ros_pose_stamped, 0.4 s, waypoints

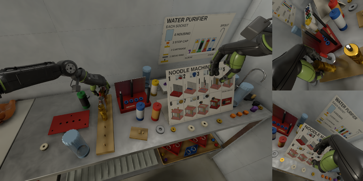R 424 -258 1174, 0 0 -100, 98 18 0, 22, tips 14 29 124, 24 66 126, 6 65 125, -10 41 66, -21 39 59. L 560 207 943, 12 4 -99, -42 91 -1, 26, tips 15 -25 124, 24 -67 125, 7 -67 125, -10 -41 66, -21 -39 59. Base. Head 2 43. Camera 105 2 1403, 72 2 -69, 3 -100 0
right_pose: {position: {x: 0.4243, y: -0.2585, z: 1.1744}, orientation: {x: 0.642, y: 0.767, z: -0.001, w: 0.000}}
right_gripper: {position: 0.0216}
right_thumb: {thumb_x: 0.0144, thumb_y: 0.0290, thumb_z: 0.1239}
right_index: {index_x: 0.0242, index_y: 0.0658, index_z: 0.1258}
right_middle: {middle_x: 0.0063, middle_y: 0.0653, middle_z: 0.1252}
right_ring: {ring_x: -0.0098, ring_y: 0.0405, ring_z: 0.0657}
right_little: {little_x: -0.0211, little_y: 0.0388, little_z: 0.0593}
left_pose: {position: {x: 0.5604, y: 0.2075, z: 0.9430}, orientation: {x: -0.216, y: 0.974, z: 0.009, w: 0.062}}
left_gripper: {position: 0.0265}
left_thumb: {thumb_x: 0.0154, thumb_y: -0.0253, thumb_z: 0.1241}
left_index: {index_x: 0.0239, index_y: -0.0670, index_z: 0.1253}
left_middle: {middle_x: 0.0067, middle_y: -0.0666, middle_z: 0.1254}
left_ring: {ring_x: -0.0099, ring_y: -0.0406, ring_z: 0.0658}
left_little: {little_x: -0.0212, little_y: -0.0395, little_z: 0.0591}
base: {forward: 0.0000, left: 0.0000, turn_left: 0.000}
head: {pan: 0.031, tilt: 0.759}

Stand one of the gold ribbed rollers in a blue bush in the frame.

right_pose: {position: {x: 0.4245, y: -0.2586, z: 1.1738}, orientation: {x: 0.642, y: 0.767, z: -0.001, w: 0.000}}
right_gripper: {position: 0.0224}
right_thumb: {thumb_x: 0.0145, thumb_y: 0.0289, thumb_z: 0.1239}
right_ring: {ring_x: -0.0099, ring_y: 0.0405, ring_z: 0.0648}
right_little: {little_x: -0.0206, little_y: 0.0386, little_z: 0.0587}
left_pose: {position: {x: 0.5601, y: 0.2075, z: 0.9421}, orientation: {x: -0.217, y: 0.974, z: 0.010, w: 0.059}}
left_gripper: {position: 0.0082}
left_thumb: {thumb_x: 0.0164, thumb_y: -0.0424, thumb_z: 0.1192}
left_index: {index_x: 0.0224, index_y: -0.0581, index_z: 0.1227}
left_middle: {middle_x: 0.0057, middle_y: -0.0569, middle_z: 0.1217}
left_ring: {ring_x: -0.0098, ring_y: -0.0402, ring_z: 0.0633}
left_little: {little_x: -0.0212, little_y: -0.0395, little_z: 0.0571}
base: {forward: 0.0001, left: 0.0002, turn_left: 0.000}
